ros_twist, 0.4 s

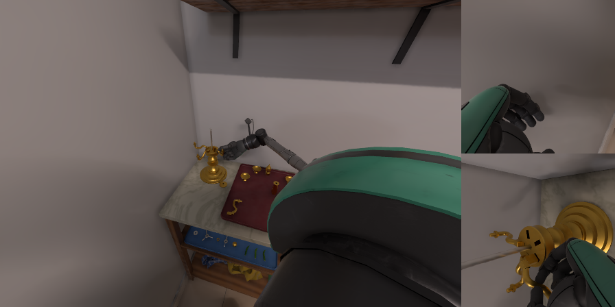R 534 -453 192, 35 94 1, 58 -21 -79, 0, tips 18 36 106, 19 54 108, 6 45 62, -10 42 56, -22 42 51. L 268 230 -13, -3 4 -100, -100 5 4, 39, tips 15 -20 124, 21 -74 125, 4 -74 126, -12 -75 122, -28 -76 109. Base. Head -46 34. Camera 72 -64 603, 57 -59 -57, -72 -70 2

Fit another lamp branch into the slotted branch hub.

right_twist: {linear: {x: -0.001, y: 0.004, z: -0.014}, angular: {x: 0.00, y: 0.00, z: 0.00}}
right_gripper: {position: 0.000}
right_thumb: {thumb_x: 0.000, thumb_y: 0.000, thumb_z: 0.000}
right_index: {index_x: 0.000, index_y: 0.000, index_z: 0.000}
right_middle: {middle_x: 0.000, middle_y: 0.000, middle_z: 0.000}
right_ring: {ring_x: 0.000, ring_y: 0.000, ring_z: 0.000}
right_little: {little_x: 0.000, little_y: 0.000, little_z: 0.000}
left_twist: {linear: {x: 0.000, y: 0.000, z: 0.000}, angular: {x: 0.00, y: 0.00, z: 0.00}}
left_gripper: {position: 0.039}
left_thumb: {thumb_x: 0.000, thumb_y: 0.000, thumb_z: 0.000}
left_index: {index_x: 0.000, index_y: 0.000, index_z: 0.000}
left_middle: {middle_x: 0.000, middle_y: 0.000, middle_z: 0.000}
left_ring: {ring_x: 0.000, ring_y: 0.000, ring_z: 0.000}
left_little: {little_x: 0.000, little_y: 0.000, little_z: 0.000}
cmd_vel: {linear: {x: 0.000, y: 0.000}, angular: {z: 0.000}}
head: {pan: 0.00, tilt: 0.00}
